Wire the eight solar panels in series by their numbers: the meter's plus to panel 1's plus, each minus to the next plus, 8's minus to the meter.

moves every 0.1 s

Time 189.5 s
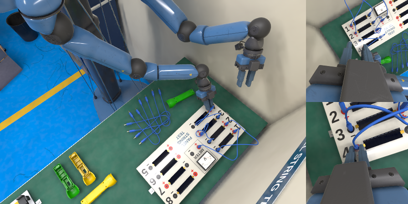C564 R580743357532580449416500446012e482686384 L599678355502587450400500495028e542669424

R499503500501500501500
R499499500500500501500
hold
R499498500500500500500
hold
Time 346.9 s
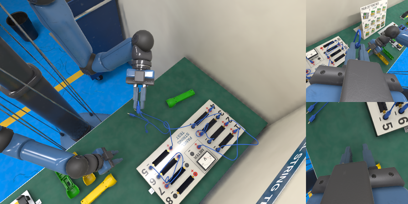C564 R462725289545584530555500416030e359674295 L489652316493544411400499507013e430674381

hold
hold
hold
hold
hold
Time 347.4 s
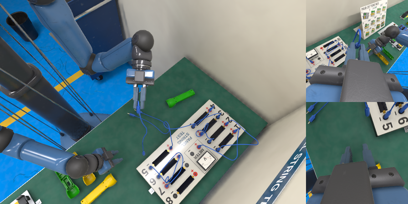C564 R462725289545584530555500416030e359674295 L489652316493544411400499507013e430674381

hold
hold
hold
hold
hold
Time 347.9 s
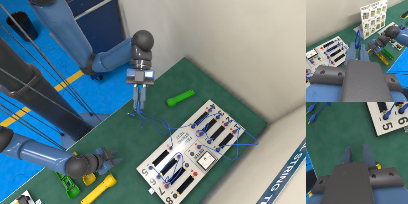C564 R462725289545584530555500416030e359674295 L489652316493544411400499507013e430674381

hold
hold
hold
hold
hold
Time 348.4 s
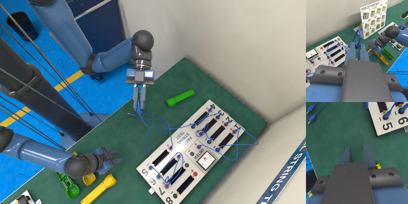C564 R462725289545584530555500416030e359674295 L489652316493544411400499507013e430674381

hold
hold
hold
hold
hold
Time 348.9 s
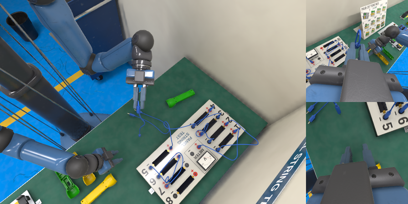C564 R462725289545584530555500416030e359674295 L489652316493544411400499507013e430674381

hold
hold
hold
hold
hold
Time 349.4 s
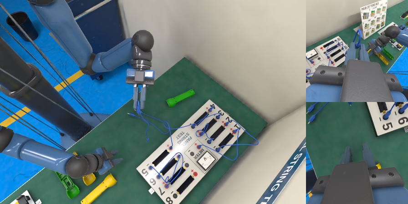C564 R462725289545584530555500416030e359674295 L489652316493544411400499507013e430674381

hold
hold
hold
hold
hold
